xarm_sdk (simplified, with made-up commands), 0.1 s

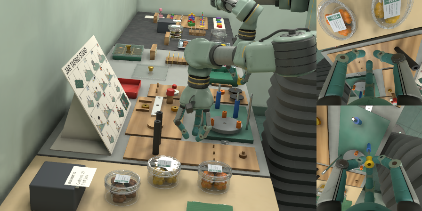R 314 -49 945, 0 -1 -100, -98 18 0, 18, tips 0 -17 146, 15 8 146, -14 9 146. L 470 330 890, 0 0 -100, 96 29 0, 23, tips 0 20 146, 17 -10 146, -17 -10 146. Base. Camera 496 1540 1462, 6 -92 -38, -99 -9 6
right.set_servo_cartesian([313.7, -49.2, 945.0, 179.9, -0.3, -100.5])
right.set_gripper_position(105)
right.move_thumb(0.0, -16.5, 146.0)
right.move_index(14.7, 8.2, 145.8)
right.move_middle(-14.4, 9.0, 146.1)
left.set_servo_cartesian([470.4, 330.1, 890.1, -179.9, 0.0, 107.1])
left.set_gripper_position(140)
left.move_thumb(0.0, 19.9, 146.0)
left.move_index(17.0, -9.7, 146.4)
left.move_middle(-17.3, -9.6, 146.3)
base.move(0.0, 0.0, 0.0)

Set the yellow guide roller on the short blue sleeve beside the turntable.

right.set_servo_cartesian([315.1, -49.2, 935.9, 179.9, -0.3, -100.5])
right.set_gripper_position(17)
right.move_thumb(0.0, -7.0, 141.5)
right.move_index(2.6, 1.8, 139.4)
right.move_middle(-1.3, 1.2, 138.8)
left.set_servo_cartesian([470.5, 330.7, 889.8, -179.9, -0.1, 107.1])
left.move_thumb(0.0, 20.0, 146.0)
left.move_index(16.7, -9.4, 146.4)
left.move_middle(-16.7, -9.8, 146.2)
